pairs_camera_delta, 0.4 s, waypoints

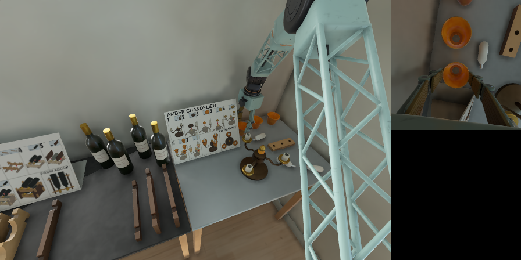R 310 -33 1052, 0 73 69, 39 63 -67, 84. Base. Camera 780, 0 -72 -69

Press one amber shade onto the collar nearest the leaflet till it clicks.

position x=+8 y=-63 z=-88 grip=-8 | base forward=+0 left=+0 turn_left=+0.0
